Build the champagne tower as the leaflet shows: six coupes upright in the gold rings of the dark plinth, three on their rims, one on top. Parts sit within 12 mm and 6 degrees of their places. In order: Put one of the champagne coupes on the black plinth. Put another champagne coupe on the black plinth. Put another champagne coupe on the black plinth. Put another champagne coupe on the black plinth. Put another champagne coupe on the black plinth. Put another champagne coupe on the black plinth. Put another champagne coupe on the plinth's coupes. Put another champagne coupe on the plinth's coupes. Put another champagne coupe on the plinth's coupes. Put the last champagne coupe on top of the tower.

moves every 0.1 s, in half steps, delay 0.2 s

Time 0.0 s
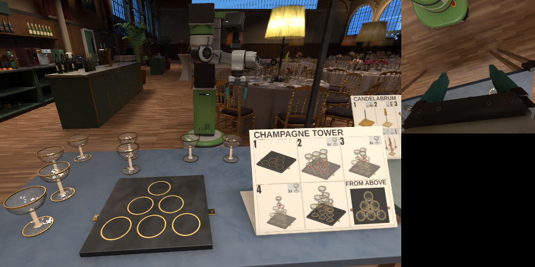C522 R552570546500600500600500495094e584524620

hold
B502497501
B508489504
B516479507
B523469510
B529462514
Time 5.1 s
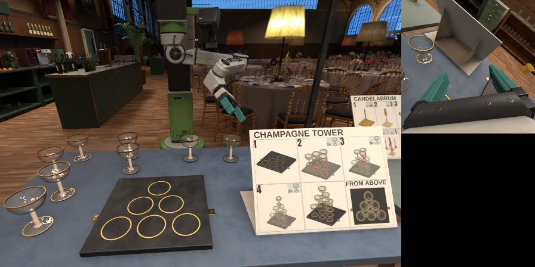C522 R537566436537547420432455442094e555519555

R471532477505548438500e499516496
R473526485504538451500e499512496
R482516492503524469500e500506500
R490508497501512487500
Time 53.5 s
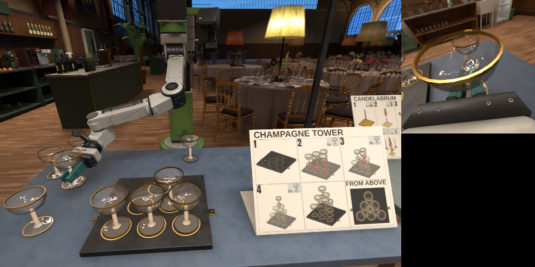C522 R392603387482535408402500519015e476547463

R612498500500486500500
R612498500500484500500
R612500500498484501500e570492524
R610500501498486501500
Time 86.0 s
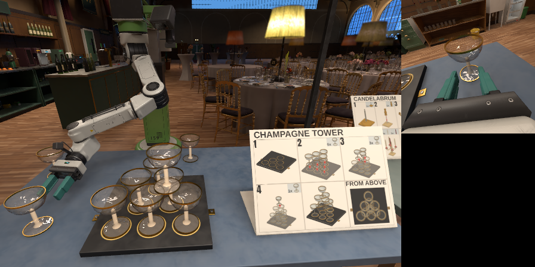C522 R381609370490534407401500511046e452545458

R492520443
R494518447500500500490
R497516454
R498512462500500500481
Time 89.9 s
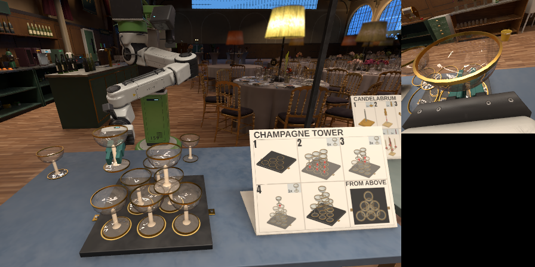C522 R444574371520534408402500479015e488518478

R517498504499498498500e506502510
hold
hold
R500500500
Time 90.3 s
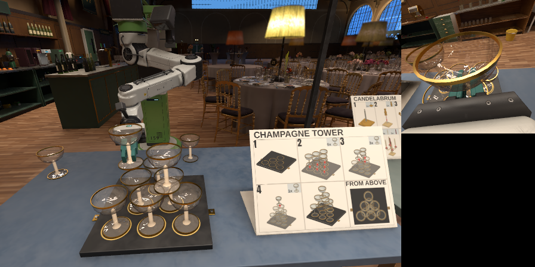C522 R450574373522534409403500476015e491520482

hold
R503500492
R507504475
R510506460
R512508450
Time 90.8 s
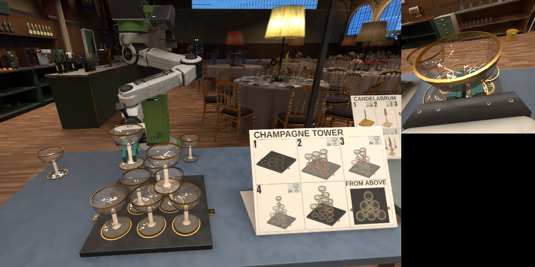C522 R451574371522534409403500476015e490520481

R512508450
R512510454
R509512464
R506518472
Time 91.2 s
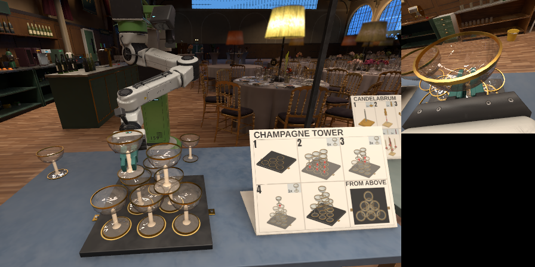C522 R453576361522534409403500476015e485521475

R505520481
R503522490
R501518497
R500514500
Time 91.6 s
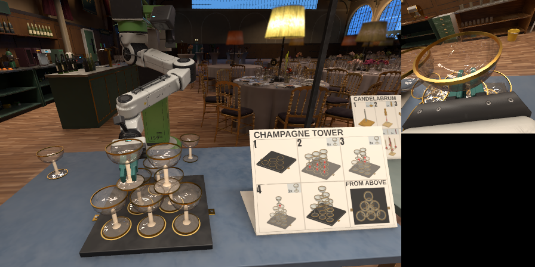C522 R455580355522534409403500476015e483524472

R501508502500500500517
hold
hold
hold
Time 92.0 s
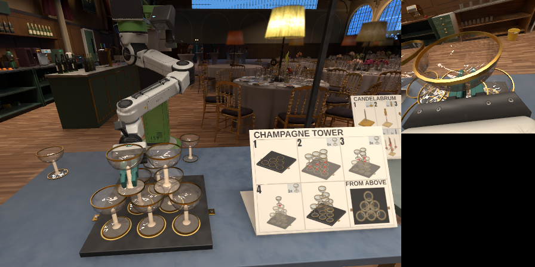C522 R455583355522534409403500476015e482525472

hold
hold
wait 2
R494492517500500500514
R489484537
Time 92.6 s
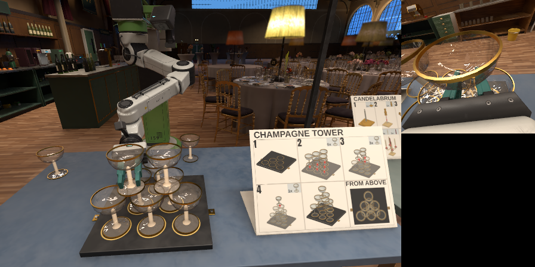C522 R455583355522534409403500476032e482525473

R485476560
R481472577
R478466591
R481468598
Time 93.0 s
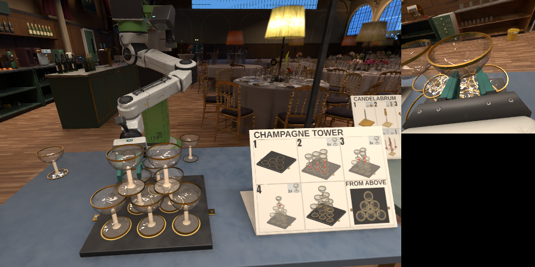C522 R452580365522534409403500476046e488523479

R499478604500502500500
R515490608500504500500
R530502607500508500500
R538510605500508500500e544514625
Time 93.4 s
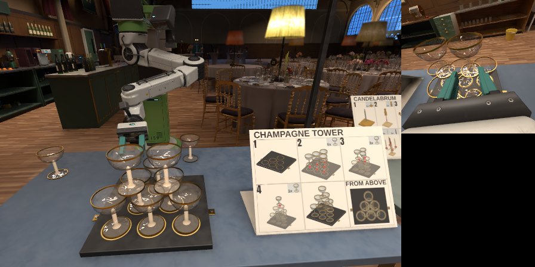C522 R451574386521534408403500477046e497520493

R544512605500508500500e535518635
R544512603500510500500e528500635
R544512603500510500500e520482630
R544514603500508500500
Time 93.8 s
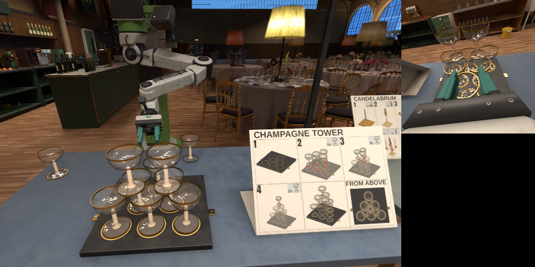C522 R459576408516534407401500483046e505521520

R544514603500508500500
R544514603500508500500
R544514605500508500500
R542512606500508500500
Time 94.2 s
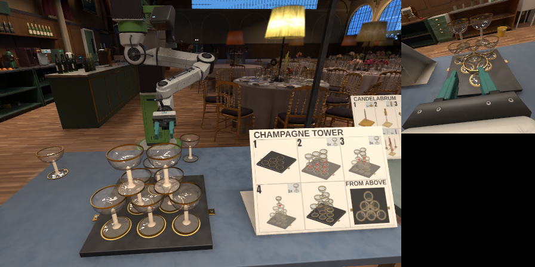C522 R468579429510534407401500489046e505517547

R541512607501506502500
R541512607500504500500
R538514605500502500500
R535518604500502500500
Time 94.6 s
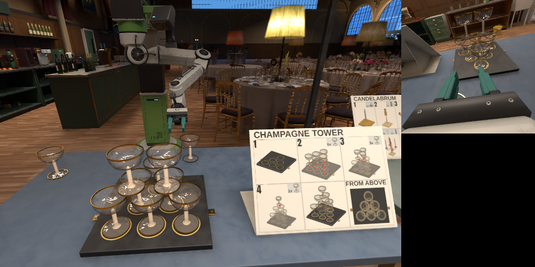C522 R477582451506534406400500494046e496513576

R534528594500504500500
R533540582500506500500
R527560556500510500500
R522574532501512502500
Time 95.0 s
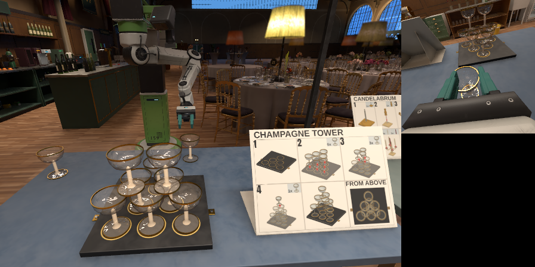C522 R484586472504534406400500496046e478519599

R514578507501514502500
R509570496500514500500
R504554490502512499500
R504536490502508499500
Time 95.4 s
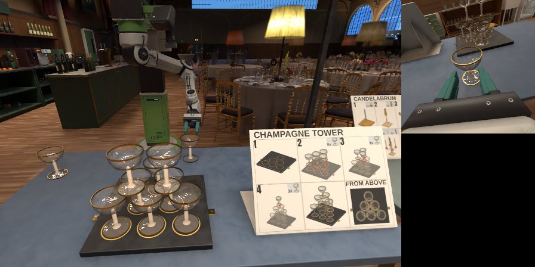C522 R488601477495534406400500505046e469538601

R501518493
R501506497500502500500
hold
hold
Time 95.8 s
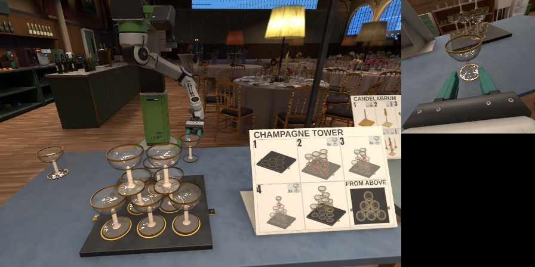C522 R489608476490534407401500510046e469542599

hold
R498506484
R497512467
R495518450
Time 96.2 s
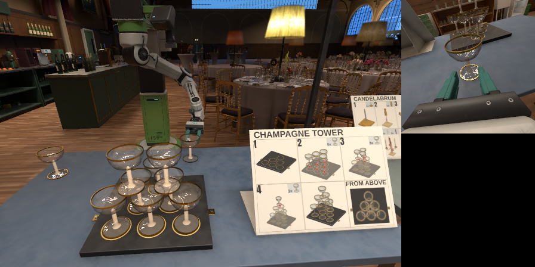C522 R489608476490534407401500511046e470543598

R494520442
R493522440
R495520444500500500490
R495516455
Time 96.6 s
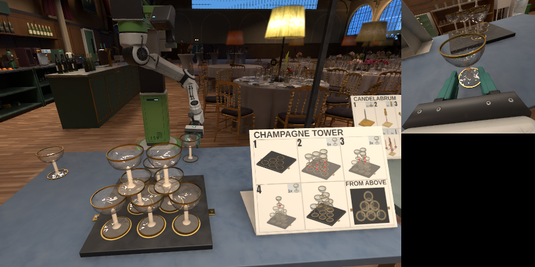C522 R488612465490534407401500511046e477546588

R496512463500500500481
R497510471
R498508479
R500504489
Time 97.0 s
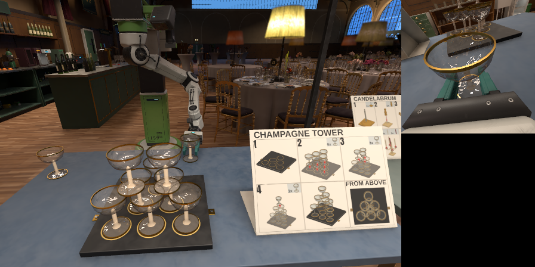C522 R487615456489534407401500511044e482548580

hold
hold
R498498501500500500473
hold
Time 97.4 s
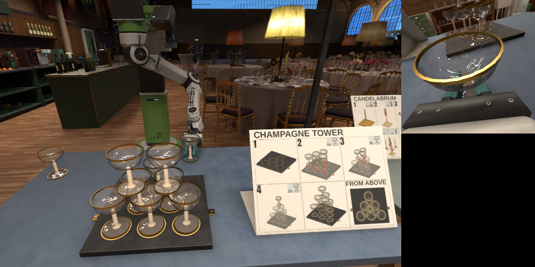C522 R487616453489534407401500511027e483549579

R500500500
hold
hold
hold
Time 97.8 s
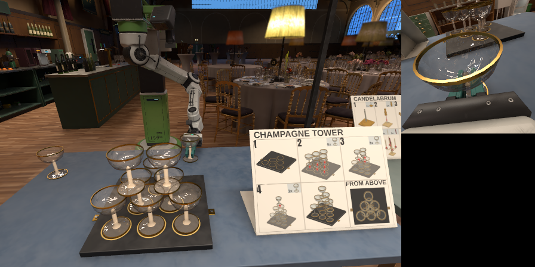C522 R487616453489534407401500511016e483549579

hold
Re510490494
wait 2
R500482500e519472494
R499462498500498500500
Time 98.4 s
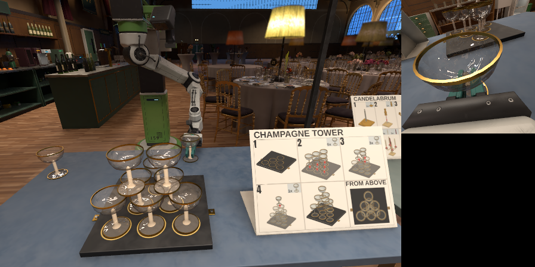C522 R487616454490534407401500511016e484548578

R496438489499496498500
R488428477500494500500
R480426454500490500500
R471428432500488500500
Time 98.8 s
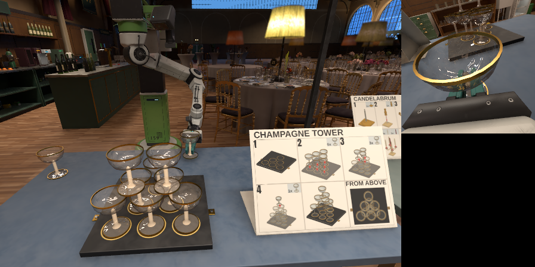C522 R486607452492534406400500509016e490537577

R466432416500490500500
R468434414500494500500
R465436413497494499500
R465438413497494499500
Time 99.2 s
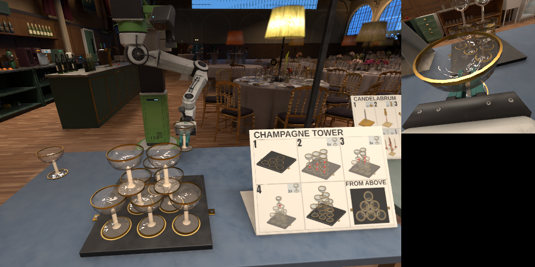C522 R480593438498535406400500502016e501527560

R464440411500494500500
R464442411500494500500
R463452409500494500500e509482393
R464464411500494500500e499494397
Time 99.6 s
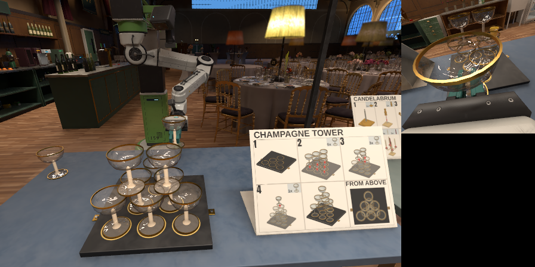C522 R473580419502534406400500498016e506520538

R467480418e493518419
R472490431499498498500e490528437
R480498450
R484498465498498501500
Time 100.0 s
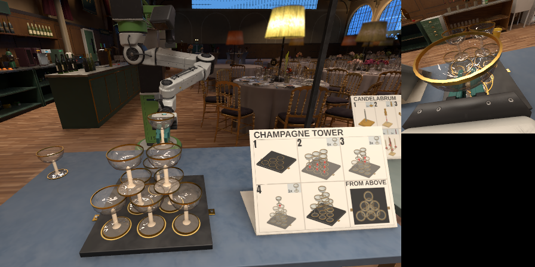C522 R466574401505534406400500494016e505522520

R493498483
hold
hold
hold
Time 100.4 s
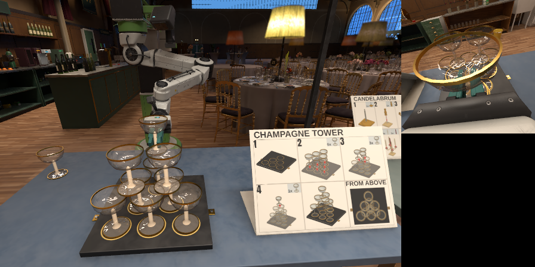C522 R463574395506534406400500493016e504523515

R500502483
R503506464
R501508450
R503508449
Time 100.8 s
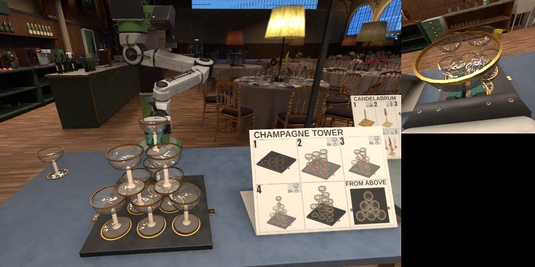C522 R463575392506534406400500493016e503524512

R502510452
R504512457502500499500
R502516467
R501520476
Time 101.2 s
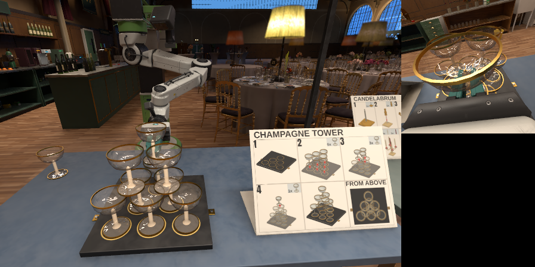C522 R464577381506534406400500493016e500524503

R501522487
R500520494
R500516500
R500510500500500500516
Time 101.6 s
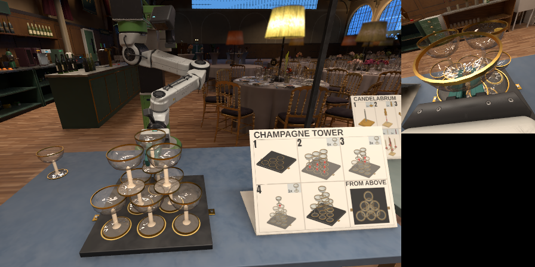C522 R464582378506534406400500493016e498527500

hold
R500502500
hold
hold
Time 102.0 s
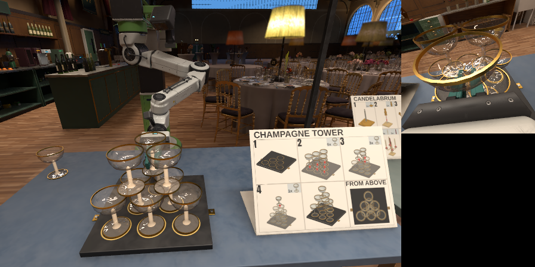C522 R464583378506534406400500494019e498528500

hold
hold
hold
R499492518500500500514
R497486536
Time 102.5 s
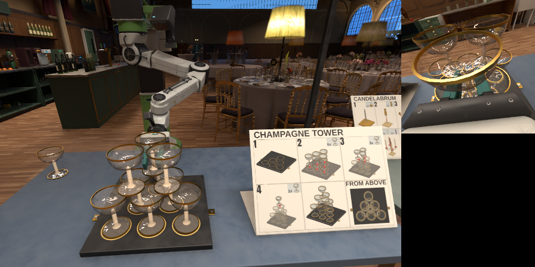C522 R464583378506534406400500493032e498528500

R498478559
R496472575
R493468585
R489470584e517492575
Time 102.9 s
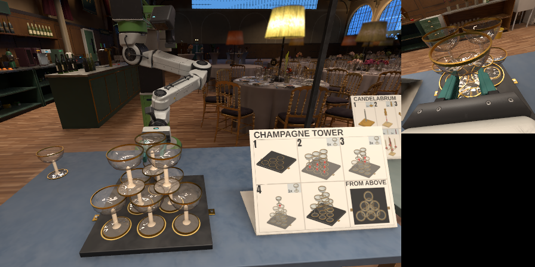C522 R464579389506534406400500493046e502526509

R476482574500506500500e511498565
R458494562500512500500
R431510549500520500500
R409522541500526500500
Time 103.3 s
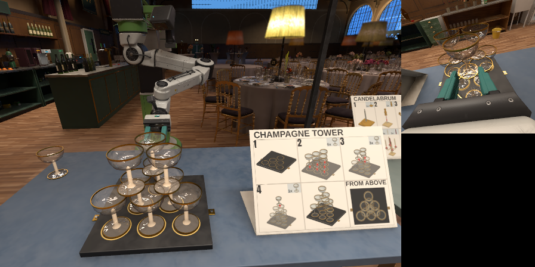C522 R459575404503534406400500497046e505524522

R396532535500530500500
R392534532500530500500
R392536531500530500500
R391536529500532500500
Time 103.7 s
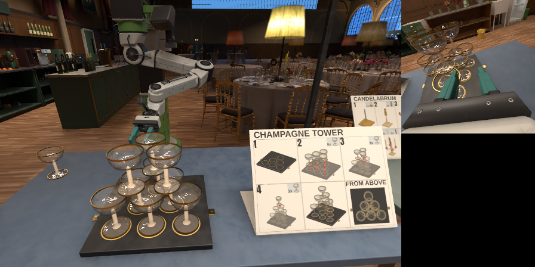C522 R439581412484534407401500517046e504529522

R391536529500532500500
R391536529500532500500e482536466
R392538531500532500500
R395538529500532500500
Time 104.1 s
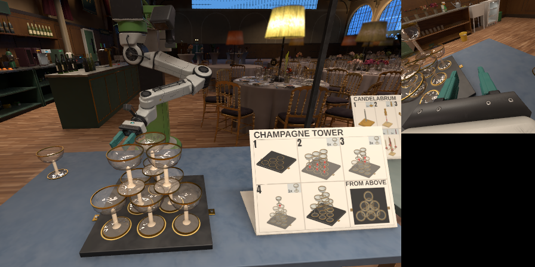C522 R416589419464534413408501539046e500536516

R393536530500532500500
R392536531501532502500
R394536532502532499500
R396536531502532499500
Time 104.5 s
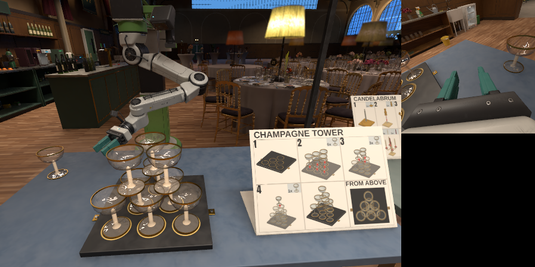C522 R393596425445534424419500559046e495543505

R398534530500530500500
R404534530500528500500e457530446
R416530527500526500500
R431524521500522500500
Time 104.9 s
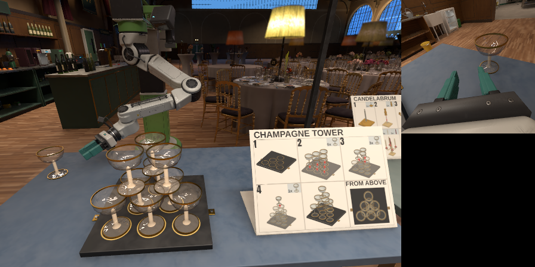C522 R372604431430534438434501575046e486548493

R450518516500516500500
R466512512502510499500
R483504505502506499500
R494500500500502500500
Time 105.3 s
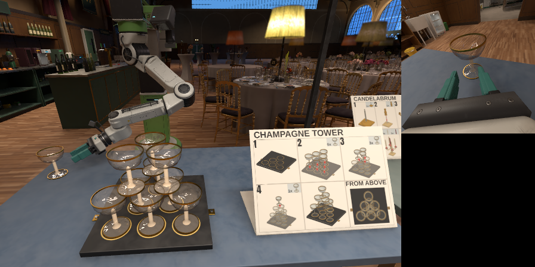C522 R361608435423534447443500582046e480551485

hold
hold
hold
R486506493
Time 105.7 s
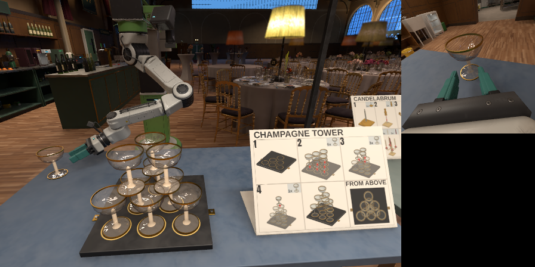C522 R360608435422534447444500583046e480551484

R471512481
R457518472
R452518467
R451520470
